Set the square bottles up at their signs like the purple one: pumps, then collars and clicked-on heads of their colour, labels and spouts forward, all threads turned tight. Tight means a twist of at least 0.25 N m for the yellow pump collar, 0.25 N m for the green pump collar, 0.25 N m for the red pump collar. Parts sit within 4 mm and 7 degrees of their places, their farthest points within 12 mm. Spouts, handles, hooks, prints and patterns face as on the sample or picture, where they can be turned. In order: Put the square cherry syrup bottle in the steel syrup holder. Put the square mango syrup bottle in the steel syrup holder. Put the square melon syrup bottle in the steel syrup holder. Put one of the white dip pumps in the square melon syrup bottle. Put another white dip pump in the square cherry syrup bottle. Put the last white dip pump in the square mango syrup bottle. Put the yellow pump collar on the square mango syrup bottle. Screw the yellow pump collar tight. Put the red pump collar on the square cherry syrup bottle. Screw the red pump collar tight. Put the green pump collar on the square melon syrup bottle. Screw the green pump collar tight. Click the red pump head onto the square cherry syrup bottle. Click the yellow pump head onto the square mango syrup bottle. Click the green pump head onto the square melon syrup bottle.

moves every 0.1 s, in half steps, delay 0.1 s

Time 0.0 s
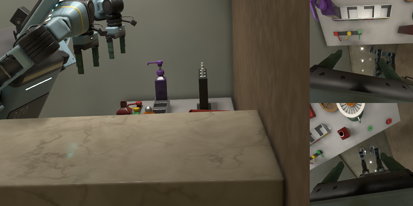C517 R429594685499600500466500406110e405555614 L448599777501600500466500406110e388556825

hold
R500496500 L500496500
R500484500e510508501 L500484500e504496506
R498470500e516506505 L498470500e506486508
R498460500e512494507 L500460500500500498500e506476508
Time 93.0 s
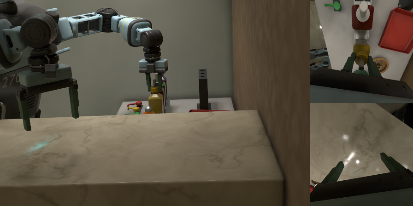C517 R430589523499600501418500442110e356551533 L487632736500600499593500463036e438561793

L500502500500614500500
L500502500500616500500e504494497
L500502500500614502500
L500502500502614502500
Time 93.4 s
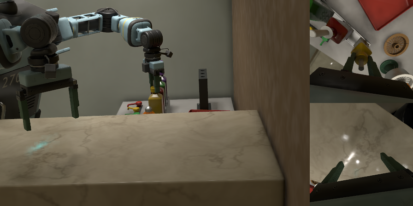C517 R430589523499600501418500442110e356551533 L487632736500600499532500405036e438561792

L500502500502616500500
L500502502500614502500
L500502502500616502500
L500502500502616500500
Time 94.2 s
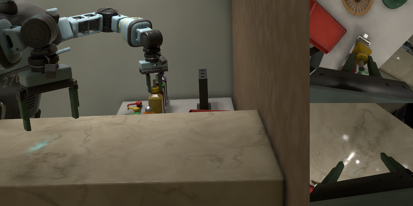C517 R430589523499600501418500442110e356551533 L487632736500600500401500484036e438561792

L500502500502614500500
L500502500502616500500e504494497
L502502500500614500500
L500502500500616500500
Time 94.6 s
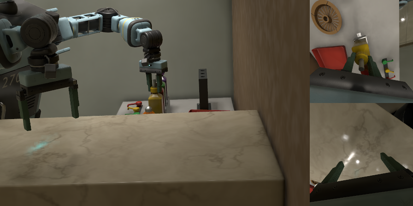C517 R430589523499600501418500442110e356551533 L487632736500600500423500564036e438561792

L500502500500616500500
L500502500500614500500
L500502500500616500500
L500502500500614500500
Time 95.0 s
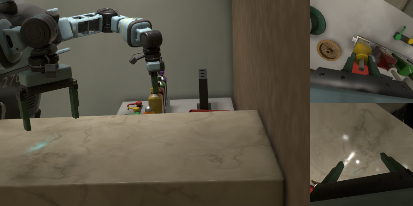C517 R430589523499600501418500442110e356551533 L487632736501600500499500600036e438562793

L500502500500608500500e504494497
L500502500500566500500
L500502500500524500500
hold
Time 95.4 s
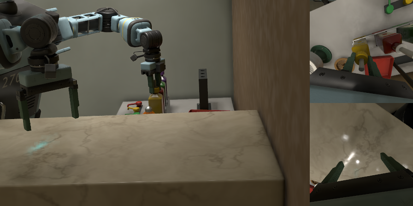C517 R430589523499600501418500442110e356551533 L487632736501600499556500583036e438561793

hold
L500502500500500500512
hold
hold
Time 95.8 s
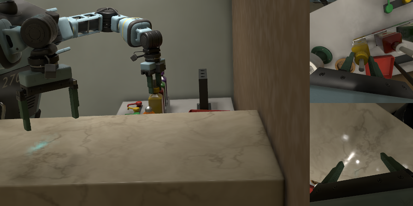C517 R430589523499600501418500442110e356551533 L487633736501600499558500581047e438561793

hold
L500498500500490500500
L500498500500450500500
L500500500500408500500
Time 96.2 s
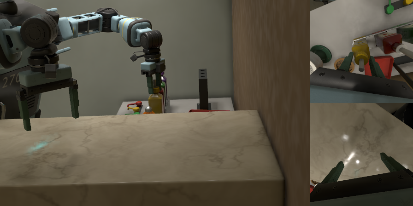C517 R430589523499600501418500442110e356551533 L487632736501600499552500585048e438561793

L500500500500386500500
L500500500500384500500
L500500500500382500500
L500500500500382500500e502494500
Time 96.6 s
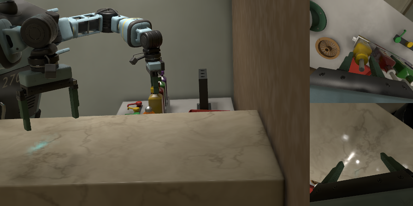C517 R430589523499600501418500442110e356551533 L487632736501600500471500596048e438562793

L500500500500382500500
L500500500500382498500
L500502502502382500500
L500500500500384500500
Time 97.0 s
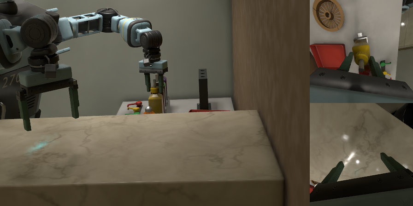C517 R430589523499600501418500442110e356551533 L487632736501600500407501538048e438561792

L500500498500384500500e504496497
L500500500500392500485
L500500500500432500500
L500502502500476500500
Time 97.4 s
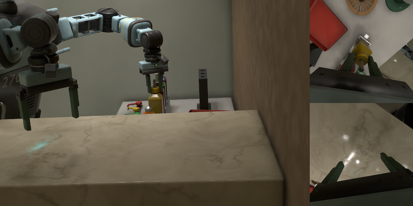C517 R430589523499600501418500442110e356551533 L487632736500600501406500465039e438561792

L500502502500496500500
hold
L500502500500500500496
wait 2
L500502502500550500500
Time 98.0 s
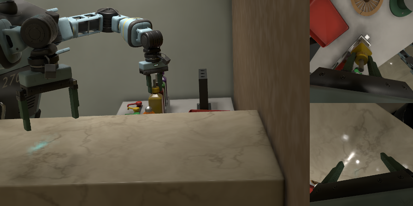C517 R430589523499600501418500442110e356551533 L487632736500600501411500455036e438561792

L500502502500600500500
L500502500500616500500
L500502500500618500500e502494500
L500502500500618500500
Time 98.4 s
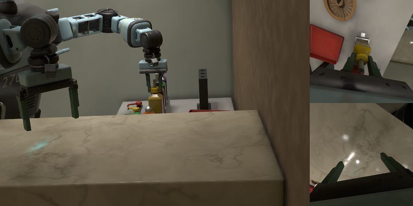C517 R430589523499600501418500442110e356551533 L487632736500600500402500522036e438562792

L500500500500464500505
hold
hold
hold
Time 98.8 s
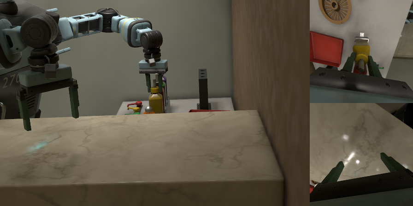C517 R430589523499600501418500442110e356551533 L487632736500600500403500524037e438561792

hold
L500500500500544500500
L500500500500584500500
L500500500500564500500
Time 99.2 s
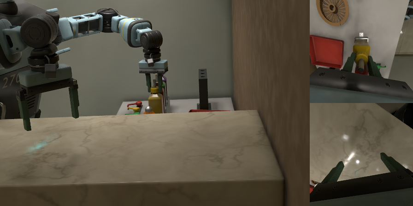C517 R430589523499600501418500442110e356551533 L487632736500600500408500539036e438562792

hold
hold
hold
L500500498500498500500
L500500498500492500518
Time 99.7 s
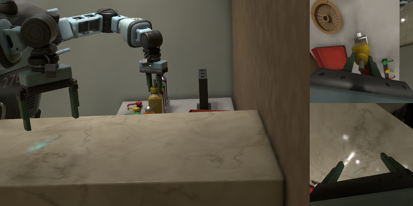C517 R430589523499600501418500442110e356551533 L487632736501600500416500555036e438562792

hold
hold
hold
L500498502
L500486502
